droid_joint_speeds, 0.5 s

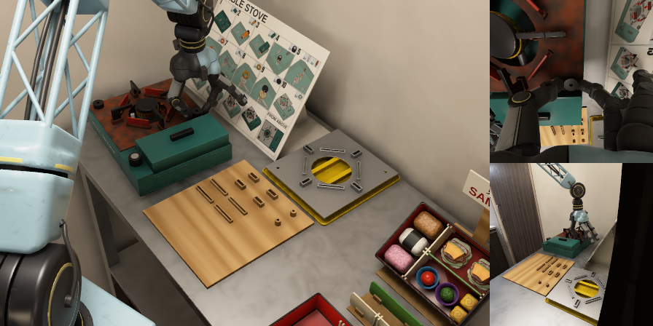R joints -28 51 -9 84 9 46 44, 774 284 95, -1 -1 -100, 88 -48 0, 26, tips 0 -26 176, 30 113 166, 0 23 178, -30 113 166. Torso joints 589. Camera -116 -457 969, 61 41 -68, 56 -83 1

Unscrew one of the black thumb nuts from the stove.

[0.02, 0.00, 0.03, 0.00, -0.03, -0.01, -0.06, 0.96, 0.000, 0.020, -0.005, 0.000, -0.002, 0.001, 0.000, -0.027, -0.008, 0.000, -0.003, 0.001, 0.000]
